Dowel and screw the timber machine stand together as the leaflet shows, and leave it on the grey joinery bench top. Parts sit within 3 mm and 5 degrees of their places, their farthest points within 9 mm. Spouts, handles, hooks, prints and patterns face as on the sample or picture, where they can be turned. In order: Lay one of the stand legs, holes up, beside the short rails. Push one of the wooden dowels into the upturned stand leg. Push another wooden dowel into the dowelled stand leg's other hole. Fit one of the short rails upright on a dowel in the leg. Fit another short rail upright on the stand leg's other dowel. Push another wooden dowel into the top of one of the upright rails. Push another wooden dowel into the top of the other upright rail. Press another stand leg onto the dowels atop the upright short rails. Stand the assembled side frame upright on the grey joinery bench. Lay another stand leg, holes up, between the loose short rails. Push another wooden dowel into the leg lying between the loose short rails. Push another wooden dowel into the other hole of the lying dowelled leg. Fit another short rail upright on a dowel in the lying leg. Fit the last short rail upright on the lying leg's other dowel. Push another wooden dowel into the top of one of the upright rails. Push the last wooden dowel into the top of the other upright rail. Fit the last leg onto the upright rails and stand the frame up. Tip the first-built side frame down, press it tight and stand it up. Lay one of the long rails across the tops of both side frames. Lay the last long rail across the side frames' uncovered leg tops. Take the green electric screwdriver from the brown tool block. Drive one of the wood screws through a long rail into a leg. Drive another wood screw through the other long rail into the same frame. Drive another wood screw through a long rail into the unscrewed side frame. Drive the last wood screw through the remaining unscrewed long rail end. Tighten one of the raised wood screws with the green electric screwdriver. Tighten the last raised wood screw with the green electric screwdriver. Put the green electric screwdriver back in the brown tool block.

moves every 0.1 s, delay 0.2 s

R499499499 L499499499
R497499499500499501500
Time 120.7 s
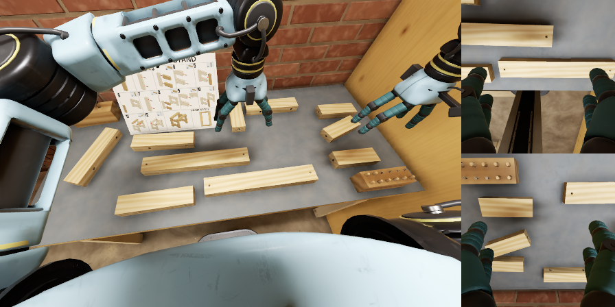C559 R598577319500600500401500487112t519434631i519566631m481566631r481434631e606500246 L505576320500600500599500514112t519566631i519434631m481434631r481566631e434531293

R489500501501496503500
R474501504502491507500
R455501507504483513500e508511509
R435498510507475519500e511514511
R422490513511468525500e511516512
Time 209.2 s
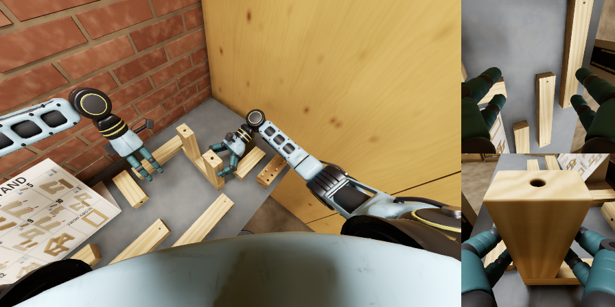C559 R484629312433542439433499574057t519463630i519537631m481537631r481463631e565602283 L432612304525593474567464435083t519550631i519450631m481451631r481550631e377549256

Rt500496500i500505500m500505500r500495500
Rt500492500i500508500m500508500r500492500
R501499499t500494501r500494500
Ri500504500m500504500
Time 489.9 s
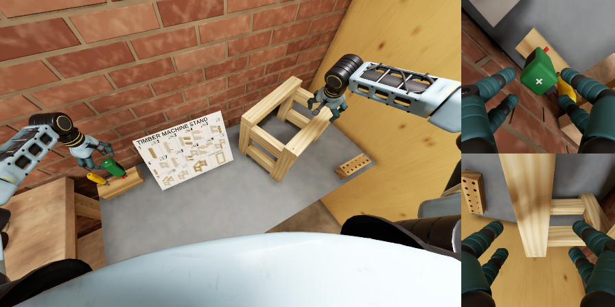C559 R591613368531590531430500571078t519453631i519547631m481547631r481453631e610547284 L365644327499600500478500402050t519533631i519467631m481467631r481533631e381571254

L500529498
L500532498t500494500i500506500m500506500r500494500
L500531499t500488500i500512500m500512500r500488500
L500528499t500488500i500512500m500512500r500488500
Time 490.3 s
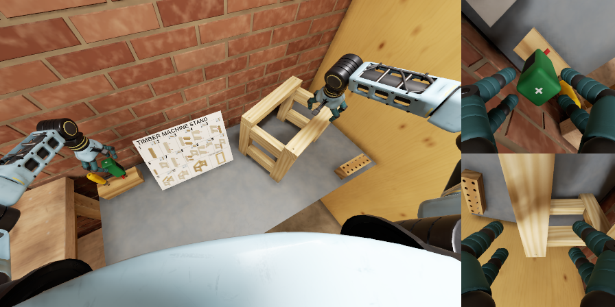C559 R591613368531590531430500571078t519453631i519547631m481547631r481453631e610547284 L364653327500600501478501402048t519532631i519468631m481468631r481532631e383575255

L501518499t500488500i500512500m500512500r500488500
L501509499t500496499i500507498m500507498r500493498
Lt500483493i500526488m500526488r500474488
Lt500470483i500544470m500544470r500457471
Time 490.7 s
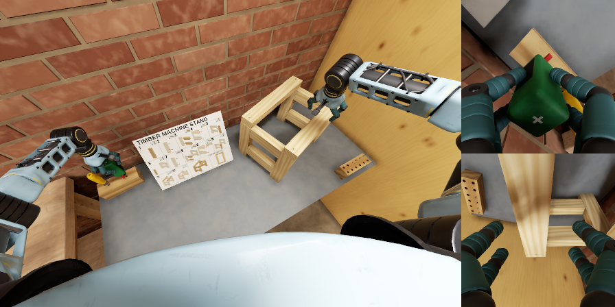C559 R591613368531590531430500571078t519453631i519547631m481547631r481453631e610547284 L364660327500600501478501402023t519519631i519480631m481479631r481521631e386578258

Lt500461472i500551451m500552451r500448451
Lt499463473i500550452m500550452r500449452
Lt498464475m500549454
Lt498465476
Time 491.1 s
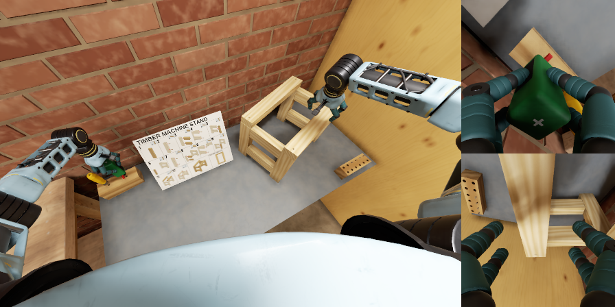C559 R591613368531590531430500571078t519453631i519547631m481547631r481453631e610547284 L364661327499600501478501402016t520516628i519483629m481483629r481518629e386578258

Lm500549453r500450453
R499498498500500501500 L501497498
R490491497499499504500 L500487498
R480483496497499507500 L500475499
R466474492496499512500 L500464499e488484494
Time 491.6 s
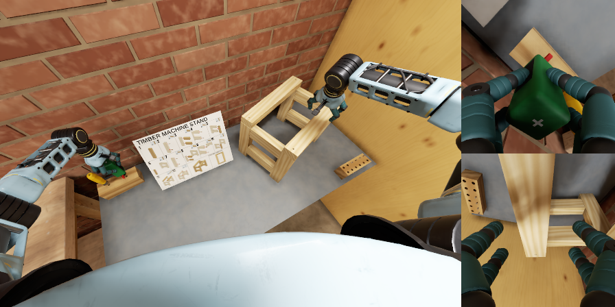C559 R591613367530590531430499571078t519453631i519547631m481547631r481453631e610547284 L364661327499600501478501402016t520516628i519483629m481483629r481517629e386578257

R455468489494499515500 L501460498
R447466486494499517500 L502459498
R444465485494499517500 L505460497
R443466483494499516500e491488509 L515461495
